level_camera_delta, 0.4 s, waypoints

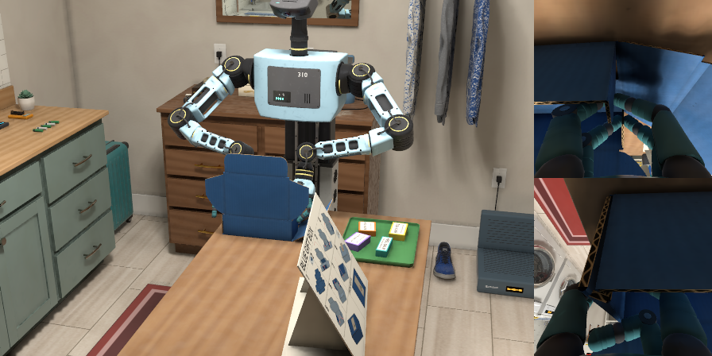R -132 944 2105, -17 82 -54, 96 2 -27, 8, tips 19 -15 132, 19 9 127, -19 -23 76, -19 -49 131. L 90 942 2066, -15 89 -44, 95 0 -31, 0, tips 18 -6 122, 19 -19 128, -19 -7 127, -19 7 127. Base. Camera 1842, 0 36 93, 100 1 0

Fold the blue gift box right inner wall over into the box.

R500507502500499498493t499503499i500496499m500502512r500500500 L500503498502500499500t500480480i500524490m500516491r500484491 B500500500
